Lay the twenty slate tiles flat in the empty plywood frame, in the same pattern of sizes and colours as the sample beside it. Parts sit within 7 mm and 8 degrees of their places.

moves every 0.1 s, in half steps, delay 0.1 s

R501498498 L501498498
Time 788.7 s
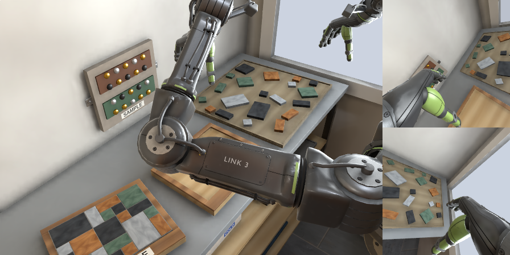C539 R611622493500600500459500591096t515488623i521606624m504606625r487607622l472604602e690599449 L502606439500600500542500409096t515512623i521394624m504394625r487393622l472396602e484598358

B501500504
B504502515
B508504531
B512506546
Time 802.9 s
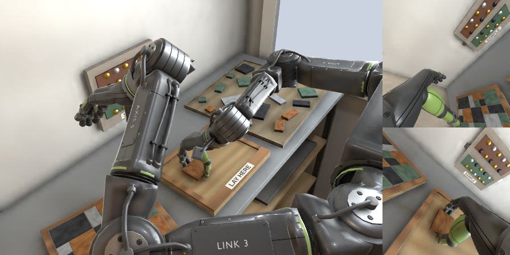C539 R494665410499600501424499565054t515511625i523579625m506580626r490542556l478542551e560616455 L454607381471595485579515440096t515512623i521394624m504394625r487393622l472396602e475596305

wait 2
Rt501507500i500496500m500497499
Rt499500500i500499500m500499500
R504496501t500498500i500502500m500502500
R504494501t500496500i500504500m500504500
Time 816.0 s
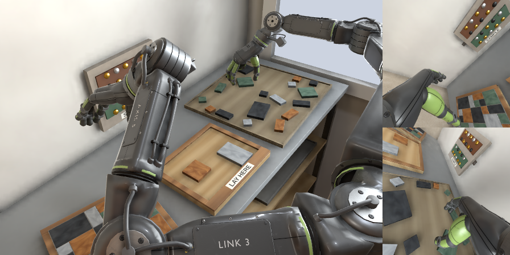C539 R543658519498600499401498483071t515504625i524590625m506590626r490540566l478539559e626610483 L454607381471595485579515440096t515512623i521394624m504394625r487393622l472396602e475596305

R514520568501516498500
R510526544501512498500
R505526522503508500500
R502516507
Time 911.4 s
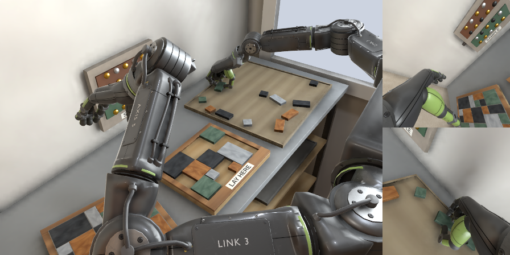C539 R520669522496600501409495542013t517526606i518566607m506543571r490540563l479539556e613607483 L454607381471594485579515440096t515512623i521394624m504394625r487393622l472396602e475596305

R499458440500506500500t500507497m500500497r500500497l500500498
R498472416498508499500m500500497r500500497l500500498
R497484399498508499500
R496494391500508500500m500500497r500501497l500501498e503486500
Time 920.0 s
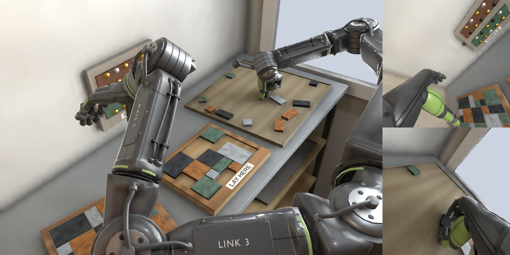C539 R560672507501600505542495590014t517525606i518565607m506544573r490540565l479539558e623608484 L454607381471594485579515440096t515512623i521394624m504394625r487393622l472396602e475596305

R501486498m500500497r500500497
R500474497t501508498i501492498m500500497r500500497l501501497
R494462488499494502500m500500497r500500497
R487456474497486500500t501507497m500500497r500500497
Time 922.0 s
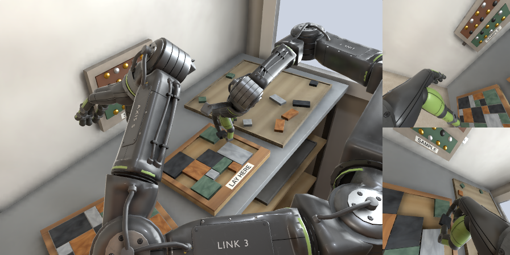C539 R513661435502600493456507590014t518527607i517566608m507545563r490543556l478541551e575605470 L454607381471594485579515440096t515512623i521394624m504394625r487393622l472396602e475596305

R445498409497470500500
R445498409496468499500
R447498410496470499500
R448498414496472499500e450500444
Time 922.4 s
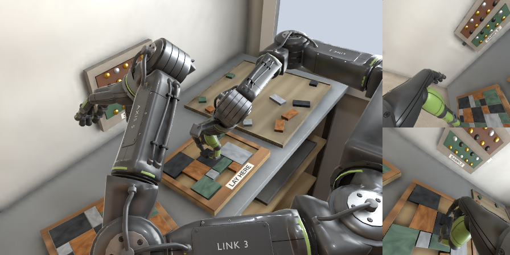C539 R500662415505600492437510577014t518527607i517566608m507545563r490543556l478541551e562605458 L454607381471594485579515440096t515512623i521394624m504394625r487393622l472396602e475597305

R454500424497474500500e458498448
R461504437497478500500
R474512456498484499500
R484512472499490502500
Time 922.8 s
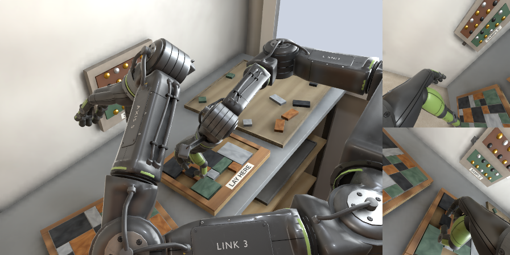C539 R491663401508599491426512566014t518527607i517566608m507545563r490543556l478541551e554606448 L454607381471594485579515440096t515512623i521394624m504394625r487393622l472396602e475596305

R494508485499496502500
hold
hold
hold
hold
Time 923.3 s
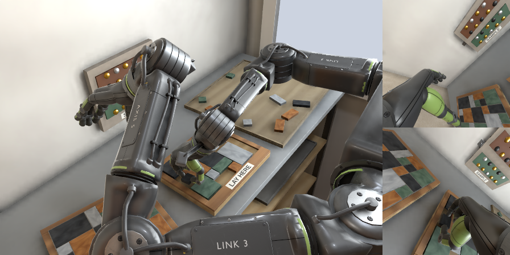C539 R490664399508599491424512564014t518527607i517566608m507545563r490543556l478541551e553607447 L454607381471594485579515440096t515512623i521394624m504394625r487393622l472396602e475596305

hold
R505498504
hold
hold
hold
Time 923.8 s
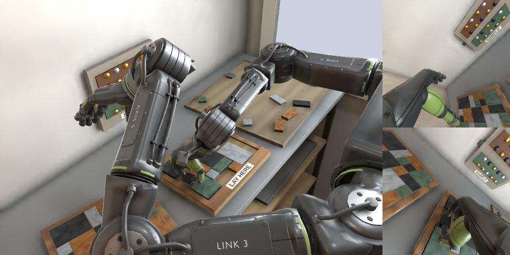C539 R490664400508599491424512564014t518527607i517566608m507545563r490543556l478541551e553607447 L454607381471594485579515440096t515512623i521394624m504394625r487393622l472396602e475596305

R503502500
R502506501500498500500
R502510501
R503510500
R507510498
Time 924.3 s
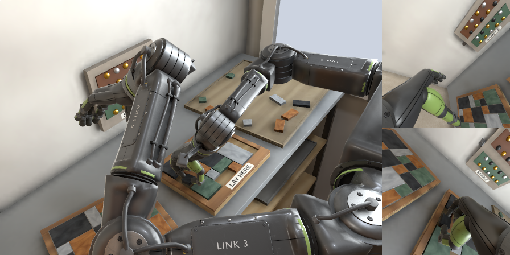C539 R490666400508599491424512564014t518527607i517566608m507545563r490543556l478541551e553608447 L454607381471594485579515440096t515512623i521394624m504394625r487393622l472396602e475596305

R508506496
hold
hold
hold
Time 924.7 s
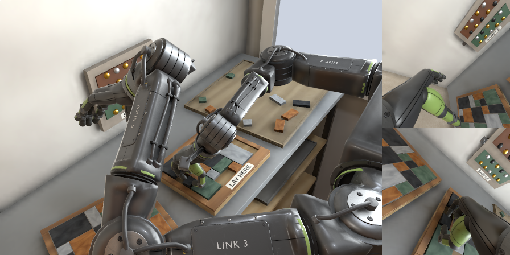C539 R490668399508599491424512564014t518527607i517566608m507545563r490543556l478541551e553609447 L454607381471594485579515440096t515512623i521394624m504394625r487393622l472396602e475596305

Rt500503498i501495498
Rt500499500i500499500
R503496500t500498500i500502500
R503494500t499495500i499504500
R503486500t499494501i499507499m500499503r500499502l500499501
R505476504t499497500m500499506r500497503l500499503
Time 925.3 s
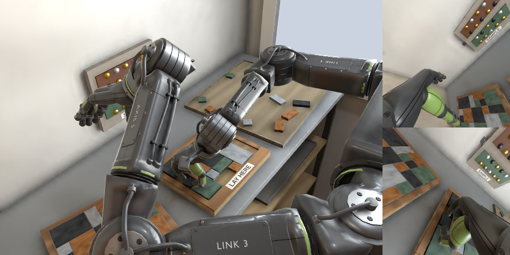C539 R490667399508599491424512564018t517523607i517568608m507545563r490543556l478541551e553608447 L454607381471594485579515440096t515512623i521394624m504394625r487393622l472396602e475596305

R515472520502494501500i500503499r500498506l501498506
R527474537503488503500m500500506r500499504l500500504e529476544
R541482557502484504500m500500506l500499503
R553490571502480504500r500501504l500500502
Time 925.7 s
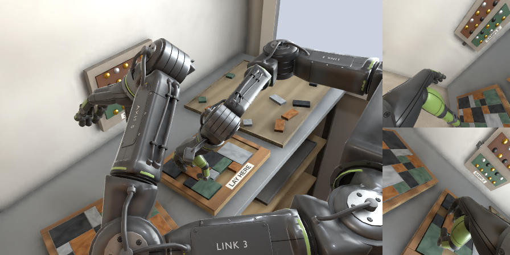C539 R494662404507599493420510559022t517521607i517572607m507544570r490541561l478540556e559604456 L454607381471594485579515440096t515512623i521394624m504394625r487393622l472396602e475597305

R560494582502478504500
R563498587503476503500l501500502e592492583
R565500589503474503500m500500501r500500502e603492576
R565498589503474505500r500499501l500500502e614496566
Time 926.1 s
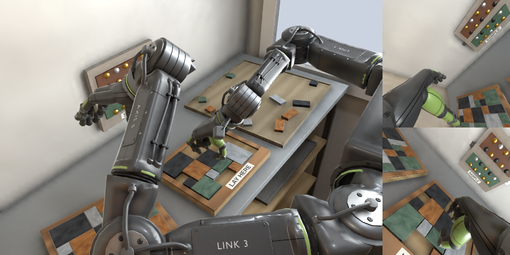C539 R507661422505600496411506545022t517521607i517572607m506543574r490541565l479539558e580603473 L454607381471594485579515440096t515512623i521394624m504394625r487393622l472396602e475596305

R566500587503476505500e623500558
R565498589502476507500l500500501e627500547
R563498590501476506500e633500536
R563498590501476506500e633498523
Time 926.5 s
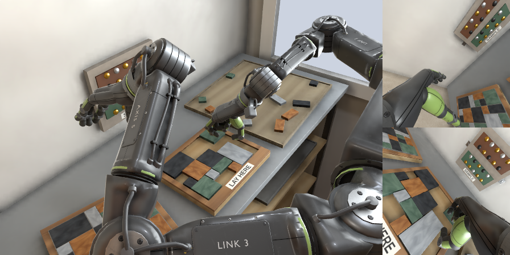C539 R521661441501600499404501528022t517521607i517572607m506543574r490540566l478539559e608603483 L454607381471594485579515440096t515512623i521394624m504394625r487393622l472396602e475596305

R561502583502478504500
R556504577502478504500
R547512566502480504500
R540522556502484504500
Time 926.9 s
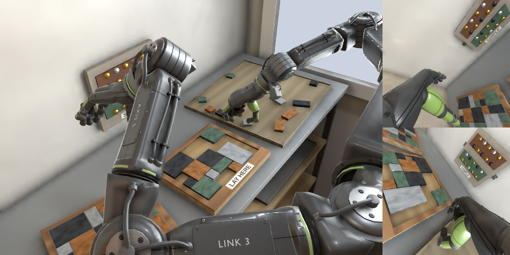C539 R533662459497600500401497511022t517521607i517572607m506543574r490540566l478539559e631603483 L454607381471594485579515440096t515512623i521394624m504394625r487393622l472396602e475596305

R528532535500488503500
R515538520500492503500
R505532507
R503522500
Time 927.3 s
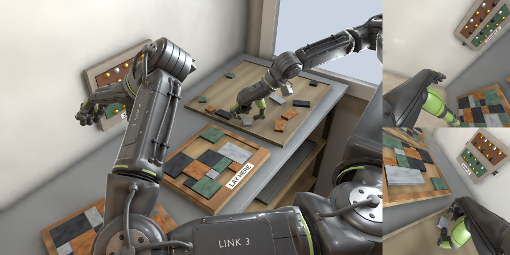C539 R538670466495600500400495503022t517521607i517572607m506543574r490540566l478539559e636606482 L454607381471594485579515440096t515512623i521394624m504394625r487393622l472396602e475596305

R501510496
hold
R501498498
hold
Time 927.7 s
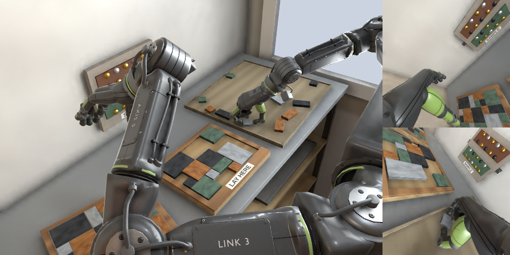C539 R538672465495600500400495503022t517521607i517572607m506543574r490540566l478539559e636607482 L454607381471594485579515440096t515512623i521394624m504394625r487393622l472396602e475596305

Rt500505499i500495500
R498498499500498500500
R498496499500498497500t500505500
R498496499i501495500
R498498499500500500500
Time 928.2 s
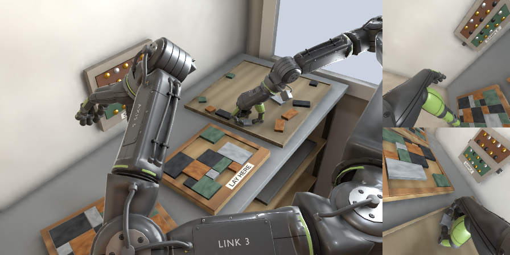C539 R538672466496600500400496502015t517526606i517568608m506543574r490540566l478539559e635606482 L454607381471594485579515440096t515512623i521394624m504394625r487393622l472396602e475596305

Rt500498500i500499500
Rt500501498i500498498m500500498r500500499l501500499
Rt501505497i501495497m500500497r500500497l501500497
R501496498t501507497i501494497
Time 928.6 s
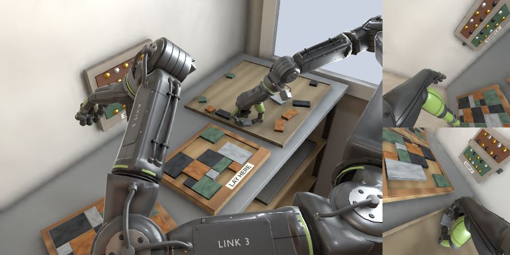C539 R538672466496600500400496503015t517525606i517566607m507543573r490540565l479539559e635606482 L454607381471594485579515440096t515512623i521394624m504394625r487393622l472396602e475596305

R501486498t501507498i501493498m500500497r500500497
R501474496t500507498i501492498m500500497r500500497l500500498
R494462488500492500500m500500497l500500498
R484456479501484498500m500500497r500500497l500500498
